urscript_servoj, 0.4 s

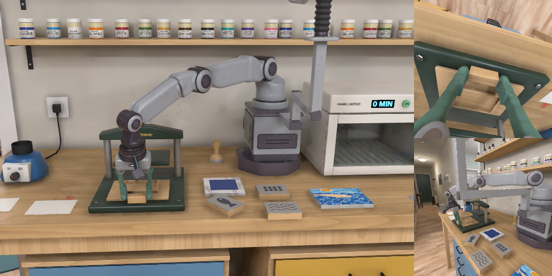R joints -42 87 27 -9 75 -45, 430 338 52, -1 -22 -97, 100 0 -1, 49. Camera 302 1317 491, -6 -96 -28, -100 6 0
servoj([-0.7290, 1.5208, 0.4780, -0.1653, 1.3048, -0.7832])
rq_move(129)

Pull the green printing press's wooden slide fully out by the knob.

servoj([-0.7312, 1.5035, 0.4862, -0.0562, 1.2019, -0.8157])
rq_move(158)
